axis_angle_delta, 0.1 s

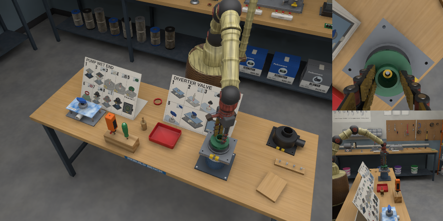R 704 -26 223, 0 0 -100, 95 33 0, 42. Base. Camera 1516 -243 1259, -69 -4 -72, -4 100 -2

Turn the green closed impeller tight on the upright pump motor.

position: 0.0 0.0 0.0; rotation: 0.00 0.01 -1.00 11.0; gripper: 3.4
base: 0.0 0.0 0.0
